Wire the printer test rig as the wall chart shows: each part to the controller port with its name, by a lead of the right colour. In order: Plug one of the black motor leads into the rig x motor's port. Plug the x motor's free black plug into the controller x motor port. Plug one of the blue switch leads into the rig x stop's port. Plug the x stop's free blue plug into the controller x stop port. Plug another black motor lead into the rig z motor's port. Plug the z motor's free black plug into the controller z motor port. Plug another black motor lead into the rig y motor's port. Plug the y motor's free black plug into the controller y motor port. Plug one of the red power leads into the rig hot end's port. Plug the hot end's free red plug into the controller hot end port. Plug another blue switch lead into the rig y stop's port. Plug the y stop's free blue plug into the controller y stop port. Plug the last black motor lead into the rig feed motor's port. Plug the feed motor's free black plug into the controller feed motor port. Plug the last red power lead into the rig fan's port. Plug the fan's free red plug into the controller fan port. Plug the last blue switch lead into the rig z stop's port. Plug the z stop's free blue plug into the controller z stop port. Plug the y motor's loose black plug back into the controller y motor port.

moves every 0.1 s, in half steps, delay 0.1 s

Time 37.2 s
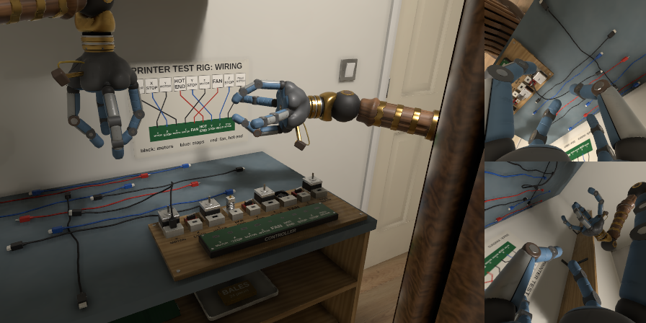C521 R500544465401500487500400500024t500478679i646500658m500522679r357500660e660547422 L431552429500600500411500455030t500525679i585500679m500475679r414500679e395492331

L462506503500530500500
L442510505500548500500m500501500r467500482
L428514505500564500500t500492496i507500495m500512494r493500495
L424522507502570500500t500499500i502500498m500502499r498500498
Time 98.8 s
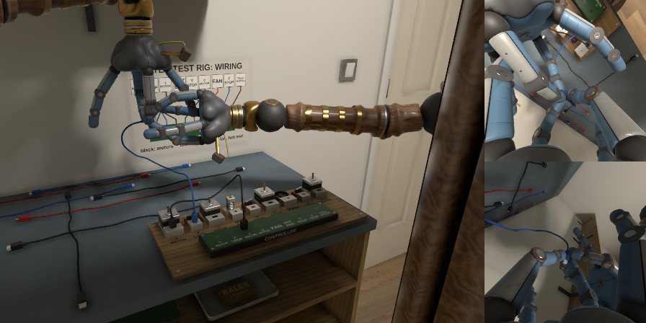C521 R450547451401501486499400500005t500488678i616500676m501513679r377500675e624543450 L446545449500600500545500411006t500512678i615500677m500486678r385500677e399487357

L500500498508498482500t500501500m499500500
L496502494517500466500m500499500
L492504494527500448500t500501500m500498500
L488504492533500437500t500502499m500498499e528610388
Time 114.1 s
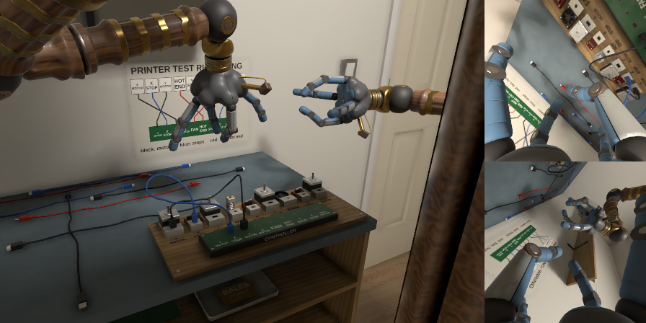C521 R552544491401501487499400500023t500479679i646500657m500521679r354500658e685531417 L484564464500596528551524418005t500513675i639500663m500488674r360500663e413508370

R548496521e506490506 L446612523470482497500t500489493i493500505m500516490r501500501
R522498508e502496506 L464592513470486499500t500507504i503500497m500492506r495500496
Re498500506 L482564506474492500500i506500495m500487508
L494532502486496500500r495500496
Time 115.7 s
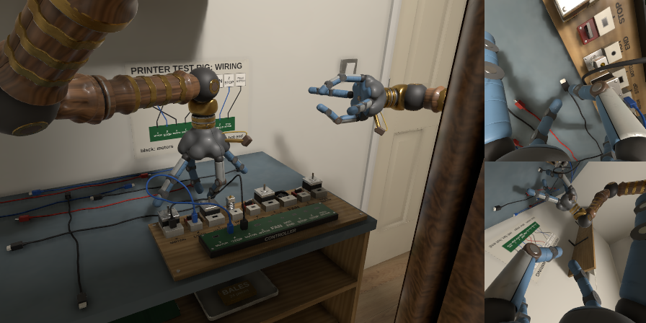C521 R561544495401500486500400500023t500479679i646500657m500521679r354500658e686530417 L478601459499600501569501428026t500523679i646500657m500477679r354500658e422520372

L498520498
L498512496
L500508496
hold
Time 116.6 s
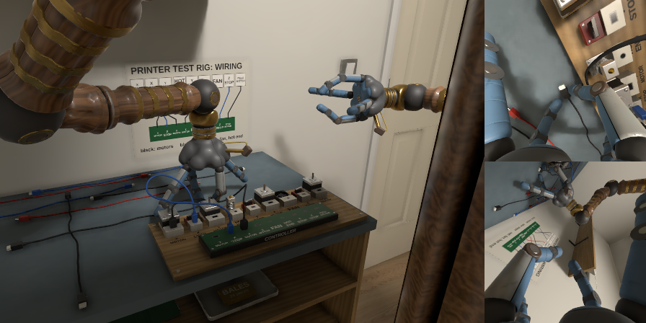C521 R561544496401500486500400500023t500479679i646500657m500521679r354500658e686530417 L478605459499600500569501427021t500520679i646500657m500479679r354500658e423521372

L498502498t500495500m500506500
Lt500495500m500505500
Lt500499500m500501500
Lt500495497i499500501m500508496r502500502
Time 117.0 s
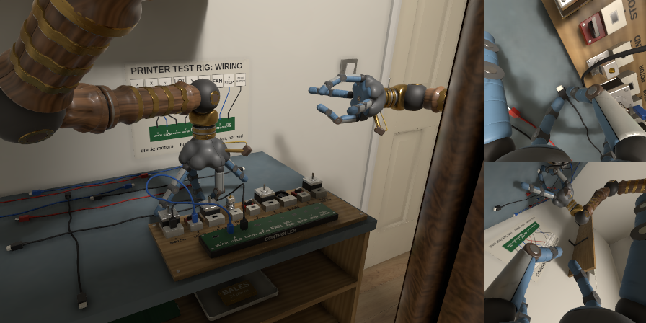C521 R561544495401500486500400500023t500479679i646500657m500521679r354500658e686530417 L478605460499600501569501427013t500516680i646500657m500483680r354500658e423521372

Lt500490495i495500504m500514493r507500506
L500502496t500488494i492500507m500518491
Li492500506m500517491r508500506
Li492500506r508500506
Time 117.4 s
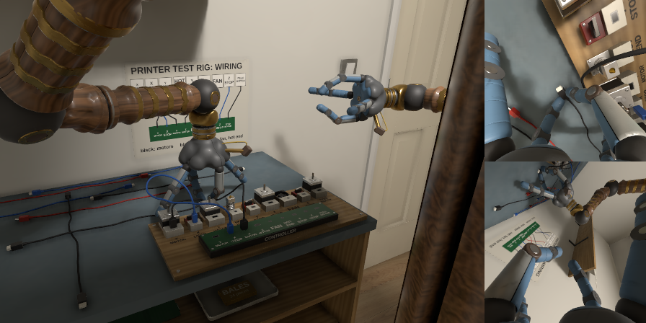C521 R561544496401500486500400500023t500479679i646500657m500521679r354500658e686530417 L478605460499600501569501427010t500514679i642500661m499485679r359500662e423521372

Li492500506r508500506
Li492500505r508500505
Li492500505r508500505
Li492500505r508500505
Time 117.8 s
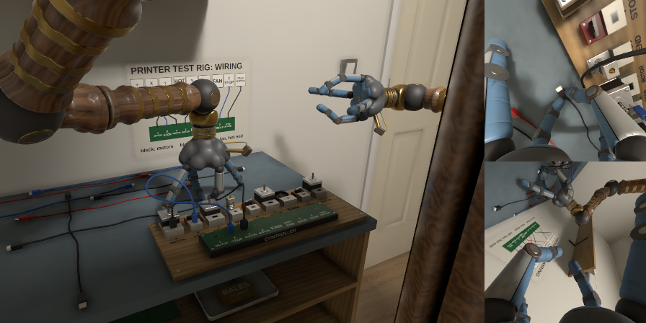C521 R561544496401500486500400500023t500479679i646500657m500521679r354500658e686530417 L478605460499600501569501428010t500514679i632500668m499485679r368500669e423521372

L500496498i492500505r508500505
L498488498i492500505r508500504
L492472512498500498500
L481454534
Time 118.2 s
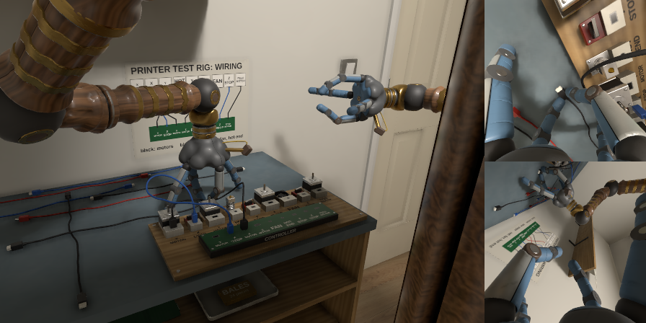C521 R561544496401500486500400500023t500479679i646500657m500521679r354500658e686530417 L478604460499600500569501427010t500514679i622500674m498485679r378500675e423521372

L483442552500504500500r504500501
L497432558500512500500i500500499e505452558
L525422546500514500500e509450562
L553412529500512500500e515458558
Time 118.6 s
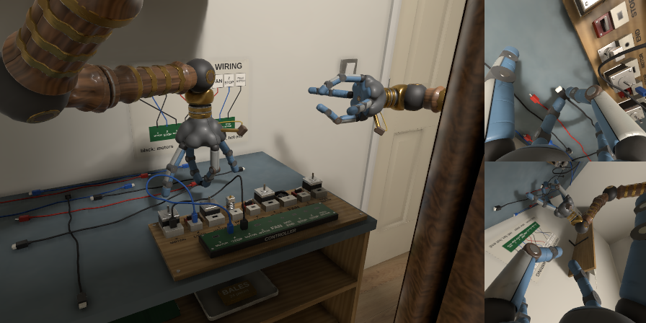C521 R561544496401500486500400500023t500479679i646500657m500521679r354500658e686530417 L476590472500600499565499424010t500514679i619500676m498485679r384500677e423511384

L576410513500514500500i496500501e523464558
L584410510500516500500e527460561
L584412514500518500500e533458563
L578412519500518500500e537454565
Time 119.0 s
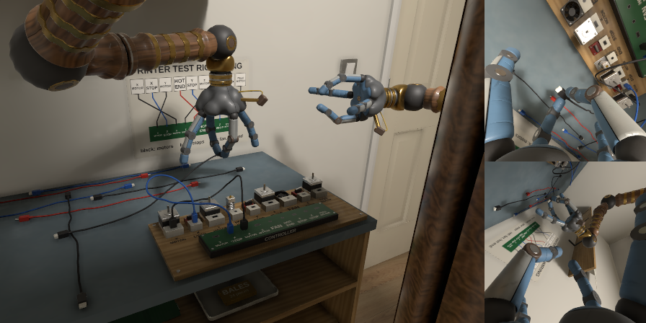C521 R561544495401500486500400500023t500479679i646500657m500521679r354500658e686530417 L491573475500600499557500418010t500514679i616500676m498485679r385500677e427505393

R486510492 L564424519500516498500e535458557
R466530479 L544442515500512498500
R443548465e470532497 L524466506500508498500
R423562457e462538497 L508486500
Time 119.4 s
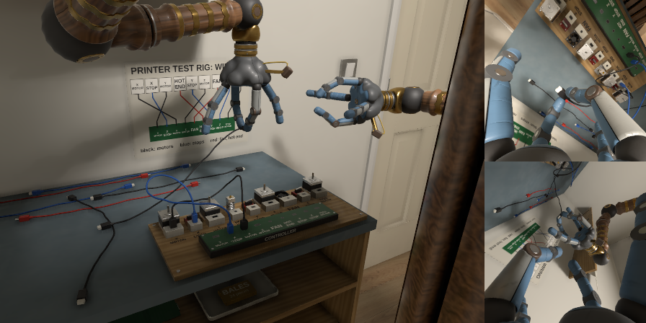C521 R556548493401500486500400500023t500479679i646500657m500522679r354500658e682534416 L506555480500600500546500411010t500514679i615500677m498485679r385500677e434495405

R407554458e454538505 L500496498500500500500
R393532468e450532521
R394514476e451524531
R412504482e459516531
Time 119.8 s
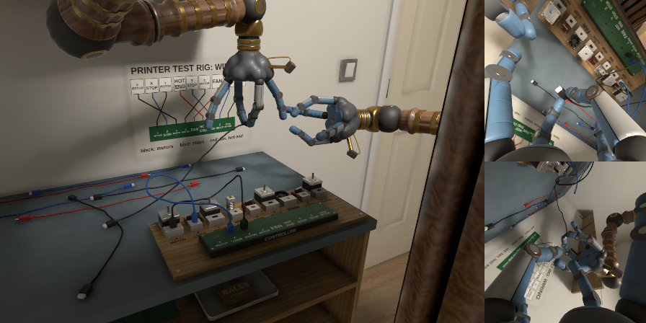C521 R534558485401500486500400500023t500479679i646500657m500522679r354500658e672541419 L506555480500600499545499411010t500514679i615500677m498485679r385500677e434495406

R422498487e461512529
R422496487e459512531
R430496489e461510529
R450496491e472506521
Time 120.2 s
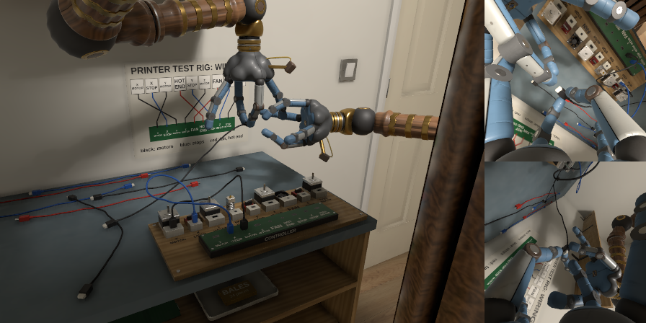C521 R518559483401500486500400500023t500479679i646500657m500522679r354500658e665544424 L506555480500600499545499411010t500514679i615500677m498485679r385500677e434495406

R470498495e482504514
R486498496e490502508
L500498496
hold
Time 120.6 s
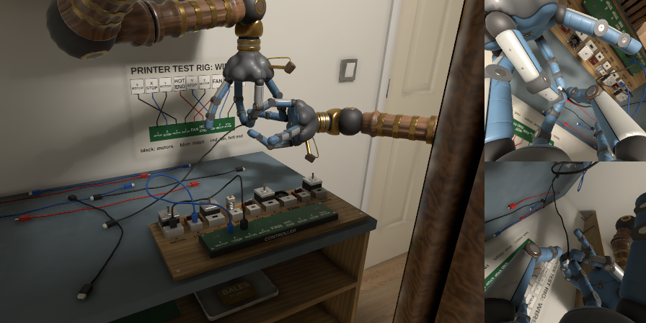C521 R510559482401500486500400500023t500479679i646500657m500522679r354500658e661545427 L506555480500600499546499411010t500514679i615500677m498485679r385500677e434495406

hold
R498498498
hold
hold
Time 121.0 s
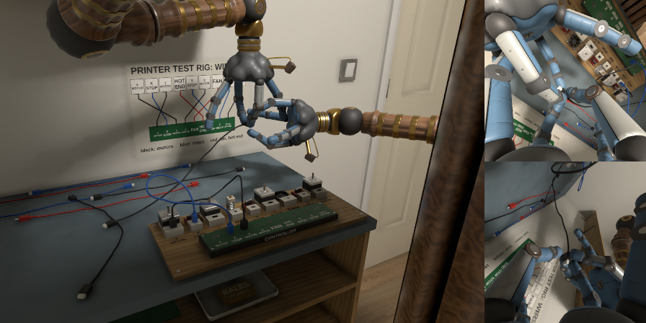C521 R510559482401500486500400500023t500479679i646500657m500522679r354500658e661545427 L506555480500600499546499411010t500514679i615500677m498485679r385500677e434495406

hold
R504496496t500505500m500495500
R506492494
Rt500505500
Rt500505500m500495500
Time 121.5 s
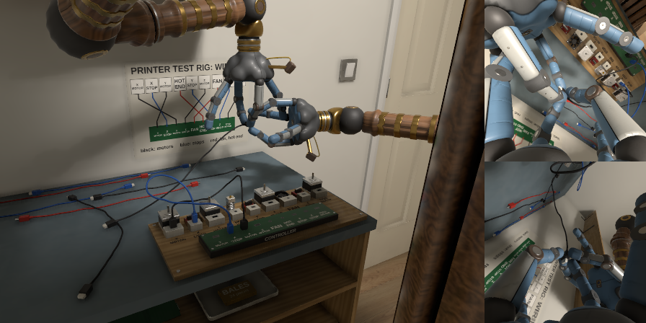C521 R511558482401500486500400500014t500483679i646500657m500517679r354500658e662544426 L506555480500600499546499411010t500514679i615500677m498485679r385500677e434495406

Rt500505500m500495500
Rt500505500m500495500
Rt500502499m500498499
Rt500510494i497500503m500485491r503500502
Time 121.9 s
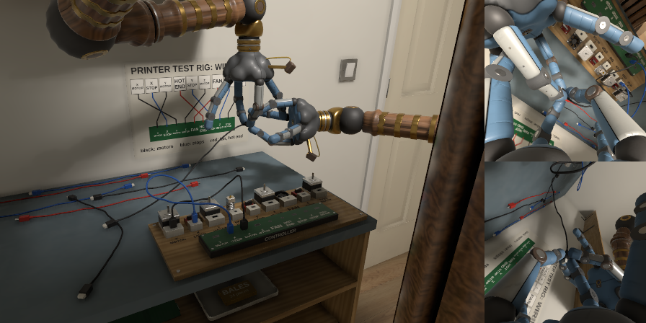C521 R511558482401500486500400500009t500486680i646500657m500515680r354500658e662544426 L506555480500600499546499411010t500514679i615500677m498485679r385500677e434495406

Rt500519487i494500505m500473481r506500505
Rt500525482i492500506m500465473r508500506
Rt500524483i492500506m500466474r508500506
Rt500523484i492500506r508500506
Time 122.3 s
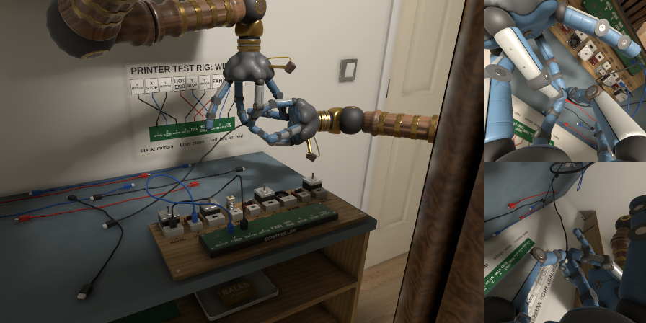C521 R511558482401500486500400500005t500489678i638500663m501513678r362500664e662544426 L506555480500600499545499411010t500514679i615500677m498485679r385500677e434495406

Ri492500505r508500505 L498498496500500498500t500492495m502512493
Ri492500505r508500505 L496500496504500488500t500497499m501504498
Ri492500505r508500505 L494502494510500476500t500501500m500499500
Ri493500504m499466475r508500505 L490504492521502458500t500501500m500499500
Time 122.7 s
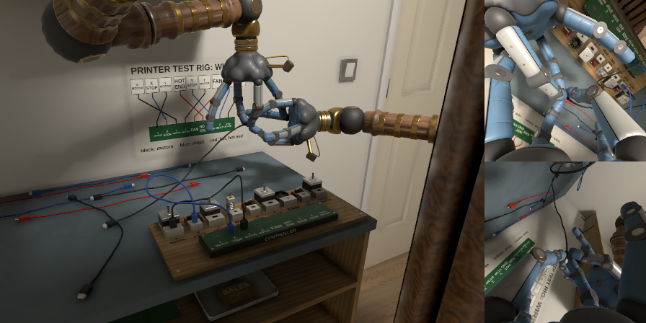C521 R511558482401500486500400500005t500488678i629500670m501513678r371500670e662544426 L506555480509600503545498411012t500515680i615500677m498484679r385500677e431499401

Ri493500504r508500505 L488506490527502442500t500502500m500498500e448596379
Ri493500504r509500504 L486506490531500435500t500502500m500498500e467614361
Ri494500503r508500504 L488506492531500433500t500505499i507500497m500495499r493500497e489614362
Ri494500503 L492508494531502435500i516500492m501496499r482500490e512608372
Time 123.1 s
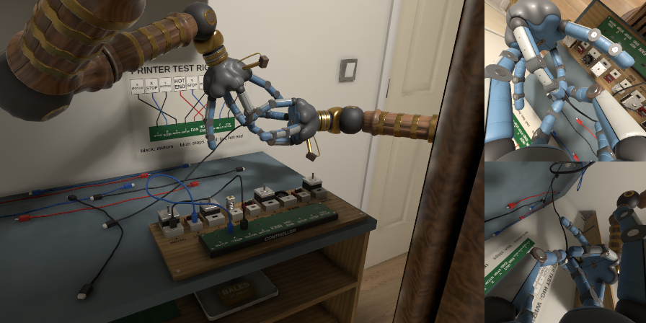C521 R511558481401501486499400500005t500489678i621500674m501513678r382500675e662544426 L505556479552582523543497410017t500518679i616500676m498481679r383500676e423521373

Ri495500503 L492510496531502439500t500503500i522500488r482500490e540608387
L494510496531500439500i519500488m501499500r483500490e566608403
L494512496529500437500i514500489r488500492
L496514496529500437500i509500493r489500492
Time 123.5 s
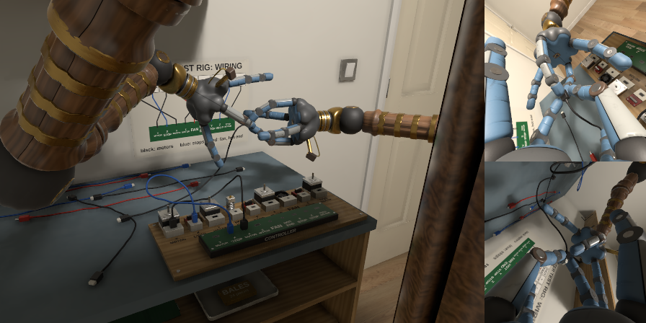C521 R511558482401501486499400500005t500489678i616500677m501513678r384500677e662544426 L505557479582543537541498409023t500521679i639500663m499479679r362500664e436544351

L498516498531500435500i506500495r493500494
L500516498529500437500
L500512498523500452500i501500499r498500498
L500508498515500470500
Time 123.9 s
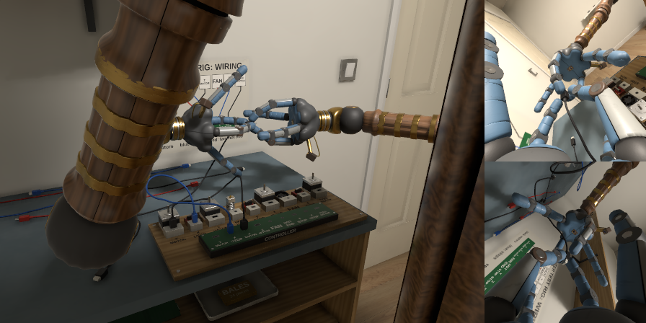C521 R511558482401501486499400500005t500489678i616500677m501513678r384500677e662544426 L505558479591497540540500409023t500521679i645500658m500479679r355500658e456557347

L500502498506500484500
hold
hold
hold
hold
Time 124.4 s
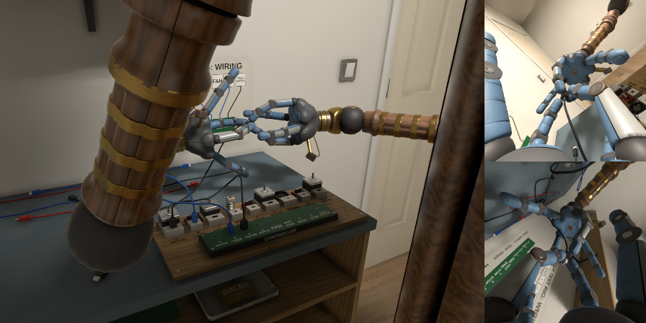C521 R511558482401500486500400500005t500489678i616500677m501513678r384500677e662544426 L505558479591489540540499409023t500521679i646500658m500479679r354500658e458558348

Lt500496500m500503500
Lt500495500m500505500
Lt500494500
Lt500494500m500505500
Lt500494500m500505500
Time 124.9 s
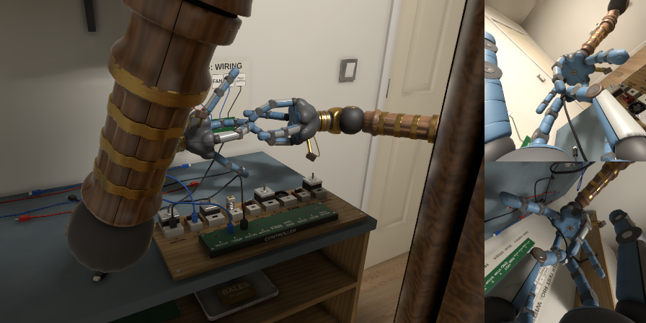C521 R511558482401500486500400500005t500489678i616500677m501513678r384500677e662544426 L505558479591489540540499409014t500516679i646500658m500482679r354500658e458558348

Lt500498499m500503499
Lt500483490i496500503m500523486r504500503
Lt500471480i492500506m500540470r508500506
Lt500465473i492500506m500548459r508500506
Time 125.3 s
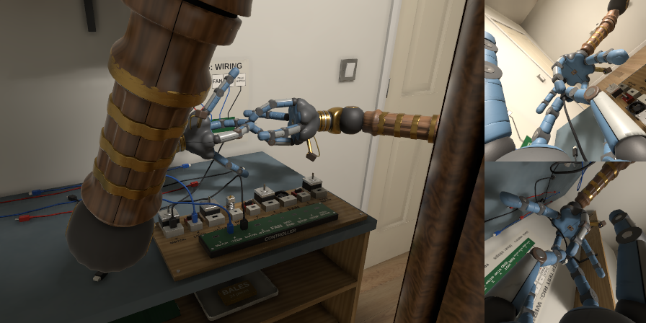C521 R511558482401500486500400500005t500489678i616500677m500513678r384500677e662544426 L505558479591489540540499409010t500514679i645500658m500484679r355500659e458558348

Lt500466474i492500506m501547460r508500506
Li492500506r508500506
Rt500522485m500465474 Li492500505r508500505
Li492500505r508500505
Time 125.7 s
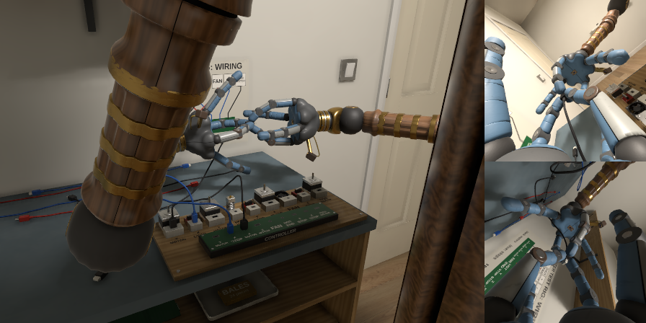C521 R511558482401500486500400500005t500489678i616500677m500513678r384500677e662544426 L505558479591489540540499409007t500512679i634500667m500485679r367500667e458558348

Rt500516490m500474483 Li492500505r508500505
Rt500505497m500492496 Li492500504r508500504
Rt500499500m500501500 Li492500504r508500504
Rt500499500m500501500 Li493500504r507500504
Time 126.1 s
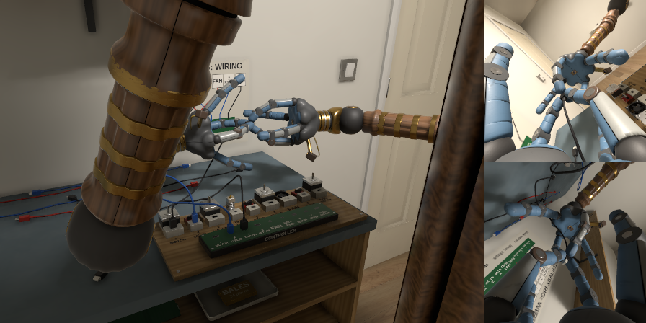C521 R511558482401500486500400500006t500488678i616500677m500514679r384500677e662544426 L505558479591489540540499409007t500512679i625500672m500485679r375500672e458558348

Rt500499499m500502499
Rt500498499m500502499 Li495500503r505500503
Rt500493499i507500497m500506499r493500497
Rt500493500i517500491m500506500r483500491
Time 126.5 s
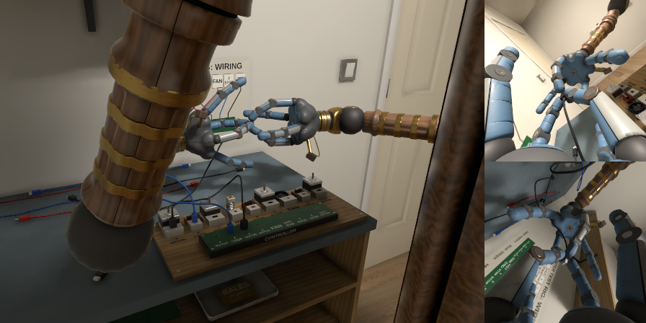C521 R511558482401500486500400500011t500485678i616500677m500516678r384500677e662544426 L505558479591489540540499409007t500512679i618500676m500485679r382500676e458558348

Rt500495501i519500489m500504501r483500490
Ri516500490r484500489
R502498498i513500490r485500489
R508498498i510500491
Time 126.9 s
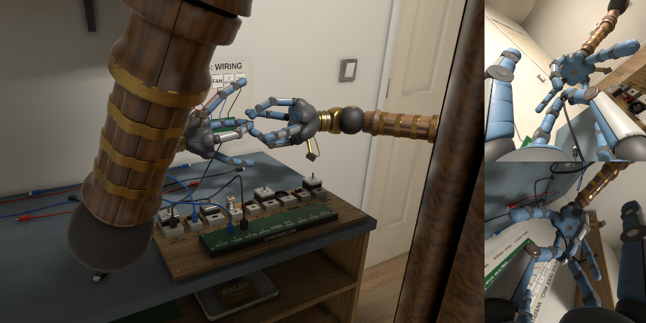C521 R511558482401500486500400500023t500479679i637500665m500522679r365500666e662544426 L505558479591489540540499409007t500512679i616500677m500485679r384500677e458558348

R520498500i505500496r493500494
R542498503i503500497e520494488
R566498507i503500497r498500498e532488481 L502498496502502502500
R590498510i505500496e543484473 L504500490506510512500
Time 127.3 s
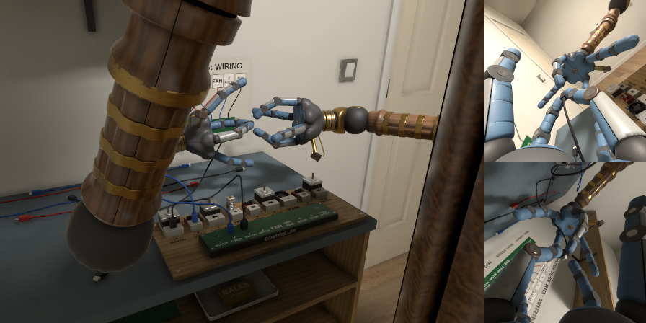C521 R518558483401501487499400500023t500479679i640500663m500522679r356500659e667543423 L505558479591489540540499408007t500512679i616500677m500485679r384500677e458557348

R606496514i509500492e547482471 L508502482510518526500e450470525
R610486520i509500492e546476477 L512502474515530544500
R604468524i505500496e544470487 L517502466521540558500
R593450532e542464499 L519502462523546564500
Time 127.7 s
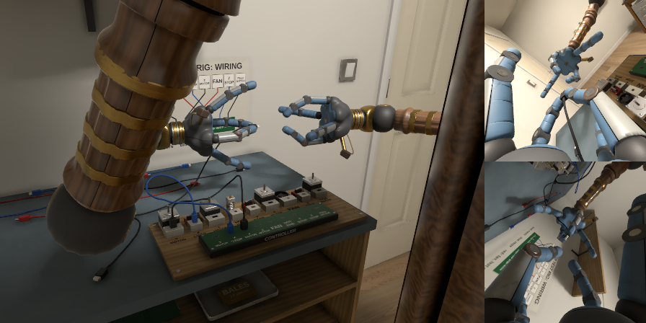C521 R538557486401501487499400500023t500479679i644500659m500522679r354500657e676539417 L507559476596505527526513404007t500512679i616500677m500485679r384500677e449552353

R579440533e536462509 L523502462523548566500
R558448527e524470512 L523502462523548566500
R536464517e514482510 L525504460523548566500
R516480506e504494508 L527504458523546566500
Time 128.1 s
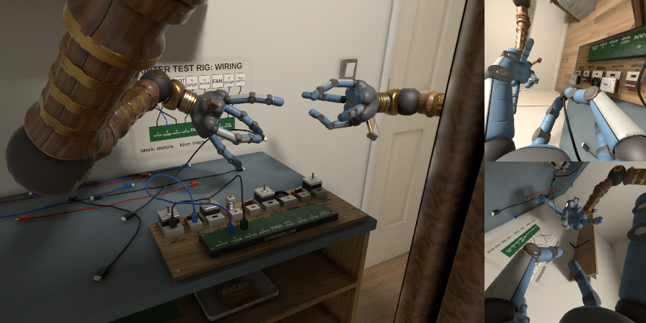C521 R557545494401501487499400500023t500479679i646500657m500521679r354500657e685530417 L513563466583556496474533409007t500512679i616500677m500485679r384500677e430531369

Re498500504 L527502458523546566500
L527504458523546566500
L529506459523546564500
L529512459521544560500
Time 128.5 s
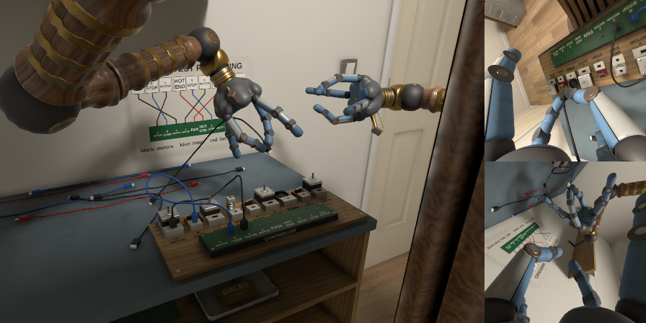C521 R558544494401501486499400500023t500479679i646500657m500521679r354500657e685530417 L517565458547587487435525428007t500512679i616500677m500485679r384500677e426518381

L525522462519538554500
L517548472513526538500
L508570482506516522500
R498498496 L500576492e518518504
